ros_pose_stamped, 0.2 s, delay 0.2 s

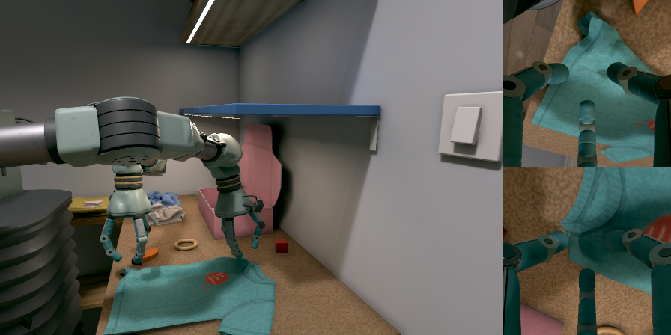R 630 -17 59, 20 -3 -98, -98 0 -20, 42, tips 0 -29 147, 25 14 147, -26 15 147. L 372 -21 67, 0 -12 -99, 48 87 -11, 42, tips 0 30 147, 25 -14 147, -25 -14 147. Base. Camera 485 -735 385, 22 96 -17, 97 -23 1
right_pose: {position: {x: 0.6303, y: -0.0174, z: 0.0587}, orientation: {x: -0.703, y: 0.704, z: -0.084, w: 0.060}}
right_gripper: {position: 0.0421}
right_thumb: {thumb_x: 0.0000, thumb_y: -0.0288, thumb_z: 0.1468}
right_index: {index_x: 0.0248, index_y: 0.0142, index_z: 0.1468}
right_middle: {middle_x: -0.0258, middle_y: 0.0148, middle_z: 0.1468}
left_pose: {position: {x: 0.3720, y: -0.0206, z: 0.0675}, orientation: {x: 0.248, y: 0.967, z: -0.058, w: 0.014}}
left_gripper: {position: 0.0422}
left_thumb: {thumb_x: 0.0000, thumb_y: 0.0304, thumb_z: 0.1473}
left_index: {index_x: 0.0247, index_y: -0.0141, index_z: 0.1469}
left_middle: {middle_x: -0.0248, middle_y: -0.0141, middle_z: 0.1470}
base: {forward: 0.0000, left: 0.0000, turn_left: 0.000}

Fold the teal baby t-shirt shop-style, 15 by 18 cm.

right_pose: {position: {x: 0.6223, y: -0.0707, z: 0.0775}, orientation: {x: -0.697, y: 0.696, z: -0.122, w: 0.121}}
right_gripper: {position: 0.0424}
right_thumb: {thumb_x: 0.0000, thumb_y: -0.0289, thumb_z: 0.1468}
right_index: {index_x: 0.0243, index_y: 0.0142, index_z: 0.1468}
right_middle: {middle_x: -0.0256, middle_y: 0.0148, middle_z: 0.1465}
left_pose: {position: {x: 0.3756, y: -0.0496, z: 0.0976}, orientation: {x: 0.180, y: 0.984, z: -0.011, w: 0.003}}
left_gripper: {position: 0.0416}
left_thumb: {thumb_x: 0.0000, thumb_y: 0.0289, thumb_z: 0.1469}
left_index: {index_x: 0.0241, index_y: -0.0141, index_z: 0.1467}
left_middle: {middle_x: -0.0243, middle_y: -0.0141, middle_z: 0.1470}
base: {forward: 0.0001, left: -0.0001, turn_left: 0.000}
